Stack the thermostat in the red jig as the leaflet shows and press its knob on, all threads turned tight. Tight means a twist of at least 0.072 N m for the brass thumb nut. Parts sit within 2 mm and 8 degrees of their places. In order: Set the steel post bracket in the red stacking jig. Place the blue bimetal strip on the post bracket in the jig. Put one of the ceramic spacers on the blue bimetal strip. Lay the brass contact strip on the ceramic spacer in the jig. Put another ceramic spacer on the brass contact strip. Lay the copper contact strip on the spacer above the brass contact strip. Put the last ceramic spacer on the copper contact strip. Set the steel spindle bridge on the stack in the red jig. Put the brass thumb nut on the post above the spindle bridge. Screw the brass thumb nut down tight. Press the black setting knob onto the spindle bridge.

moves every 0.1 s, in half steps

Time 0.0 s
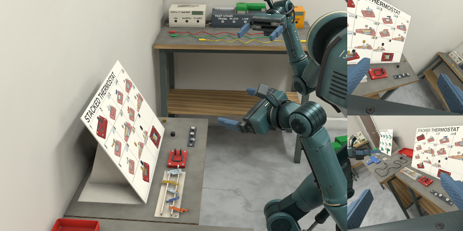C526 R566599603442523422421508561110e625656636 L535612497439522576567462564110e604665442

hold
B503499506
B510498520
B518496538
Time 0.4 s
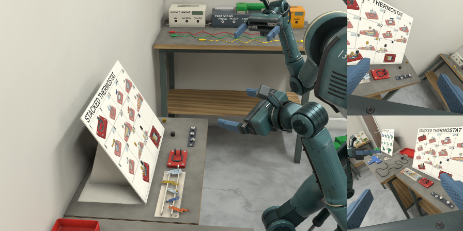C526 R561599600445523420419508558110e621656637 L534611494436522574564462567110e604665441

B525495553
B529494560
B529494560
B525495552
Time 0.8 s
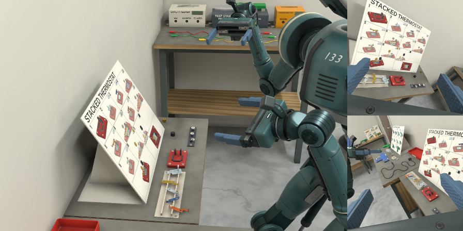C526 R537599588460523411410508543110e592656634 L529612478425522562552462577110e608665439

B518497537
B509499518
hold
hold
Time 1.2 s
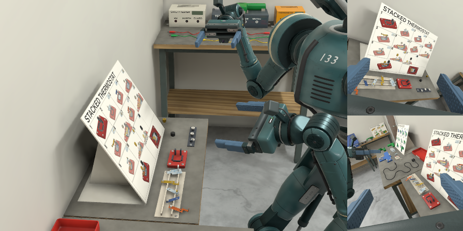C526 R531599583464523409408508538110e579656631 L528612473422522558548462579110e609665437

hold
hold
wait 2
R500508500e500508500 L500508500e500508500
R500522500e500522500 L500522500e500522500
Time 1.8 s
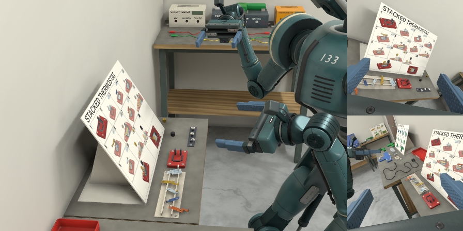C526 R531600583464523410408508538110e580656631 L528612473422522558548462579110e610665438

R500538500e502538499 L500538500e503538501
R500548500e502546496 L500548500e507546503
R500550500e504548495 L500550500e507546503
R500544500e502544499 L500544500e501542502
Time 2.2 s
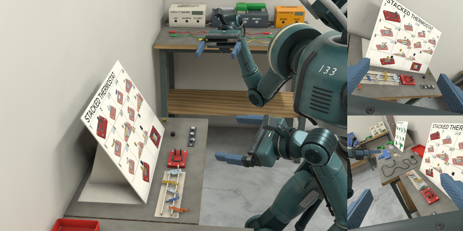C526 R531610583464523410408508538110e580666630 L528622473422522558548462579110e611674438

R500530500e493534507 L500532500e489536495
R500514500e493516507 Le488520493
hold
hold
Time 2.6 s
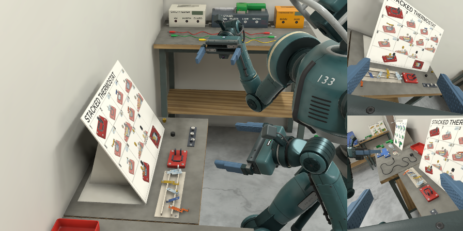C526 R531613583464523410408508538110e579670631 L528626473422522558548462579110e609679437

hold
hold
hold
R499500498
R497500495499500498500
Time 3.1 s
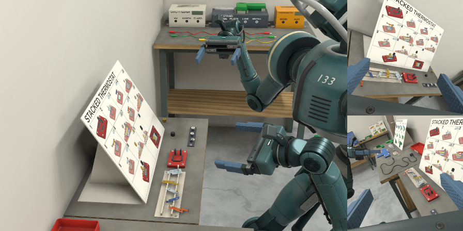C526 R531614583464523410408508538110e580670631 L528626473422522558548462579110e609679437

R494502492499498496500e491500497
R493504486500496493500e482500495
R489504481499496491500e477502491
R488504474499496488500e474500491
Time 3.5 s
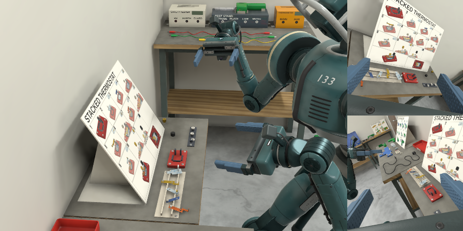C526 R529614579468525409408514536110e576670630 L528626473422522558548462579110e609679437

R486506468498496487500e471500488
R485506462499494484500e465498487
R484506458501494483500e460496486
R483506453502494482500e458492484
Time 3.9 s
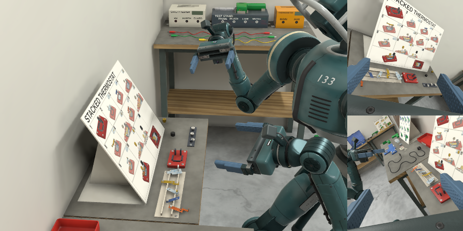C526 R526616571475528407409525532110e569669627 L528626473422522558548462579110e609679437

R485508448504494481500e455492482
R486508442506494479500e451488480
R488510438509494477500e448486479
R491510436512494478500e447482478
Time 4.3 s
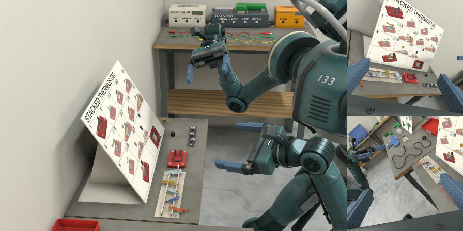C526 R523617558485536408412538529110e558667623 L528626473422522558548462579110e609679437

R492512433513496479500e447478478
R495514431517498482500e447474478
R498516432519500482500e447470478
R499516433522502483500e447466478
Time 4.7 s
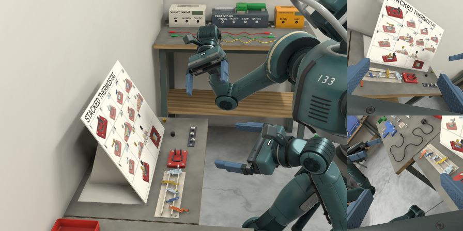C526 R522621543492550414418546534110e547662619 L528626473422522558548462579110e609679437

R500520435523504484500
R502522438526506488500
R504526445527510489500e453458481
R503528450526512492500e457454483
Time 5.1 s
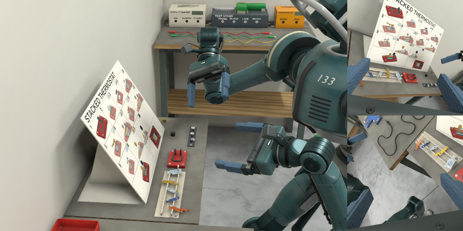C526 R522626530493566425424545547110e536653613 L528626473422522558548462579110e609679437

R500530457526514495500e462452482
R497530463528516498500e463450484
R496532469527518501500e466448484
R493532476526520502500e470448484
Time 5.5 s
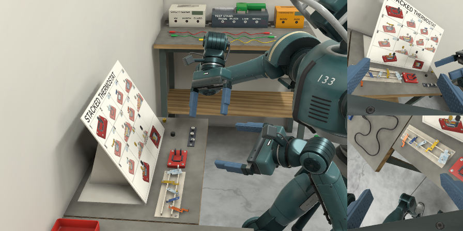C526 R521633523486580441432535564110e528642610 L528626473422522558548462579110e609679437

R491532482523520506500e475452488
R488530489522520507500e479452490
R484528494520520508500e482454491
R482526498518520509500e484456491
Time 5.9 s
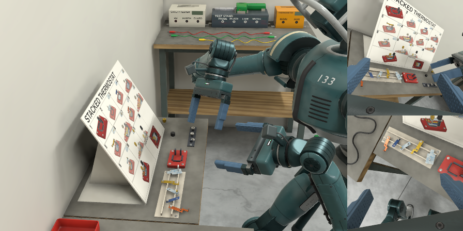C526 R518639520473587458441520578110e523632607 L528626473422522558548462579110e609679437

R482524502517520511500e487460494
R482520505514518510500e489462495
R481516508511518509500e492466496
R482512509509516511500e494470499
